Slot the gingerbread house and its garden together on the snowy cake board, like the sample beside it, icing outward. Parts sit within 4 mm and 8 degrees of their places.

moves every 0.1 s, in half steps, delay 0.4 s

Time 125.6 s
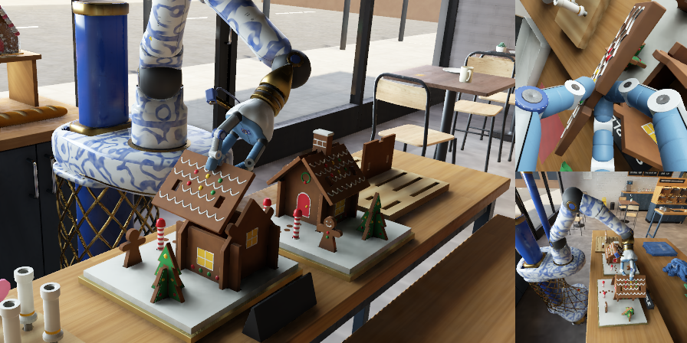C520 R491590496451561438538579549005t500485647i508506644m495506645e464507573

hold
hold
hold
R502500501
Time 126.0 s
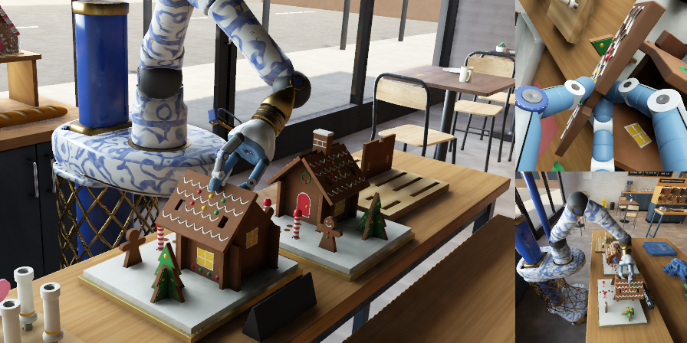C520 R493598498452561437537580548005t500485647i508506644m495506645e467511569

R504504502498500499500
R505508504
R504508506498500499500
R506506507
R506506507
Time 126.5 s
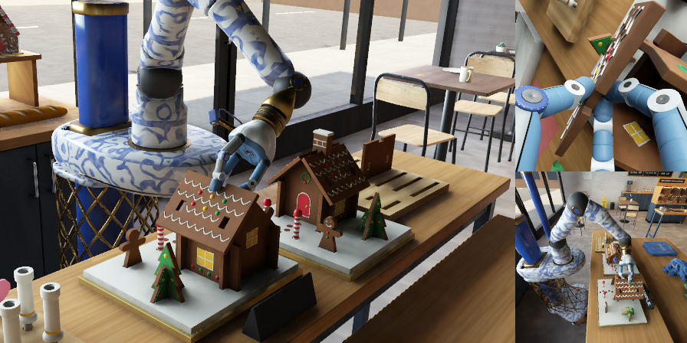C520 R494599498452561437537579548005t500485647i508506644m495506645e467511569

R506508507
R504508506
R504508506
R503506508
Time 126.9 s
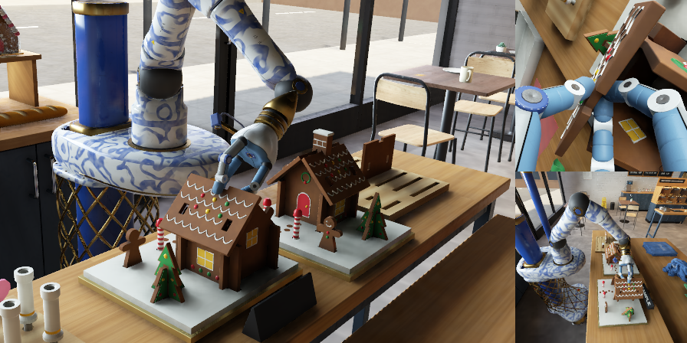C520 R495600499452560436537580547005t500485647i508506644m495506645e468511569

R504504506
R503502504
hold
hold
